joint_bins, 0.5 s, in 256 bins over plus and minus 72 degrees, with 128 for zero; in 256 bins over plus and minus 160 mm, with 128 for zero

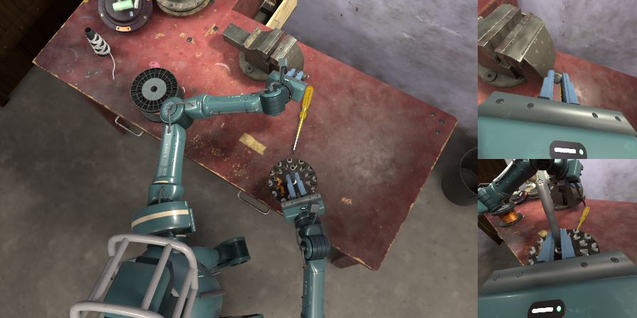R joints 68 -1 -62 85 -90 40 -25, 426 262 138, -3 98 -21, 100 3 0, 14. L joints 86 77 -70 96 41 -84 -115, 521 586 139, 50 63 -59, 78 -62 0, 15. Torso joints 163. Camera 320 -15 1256, -3 32 -95, 97 -21 -10

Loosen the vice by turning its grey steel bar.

128 128 128 128 128 128 128 0 116 135 123 141 123 134 145 1 128
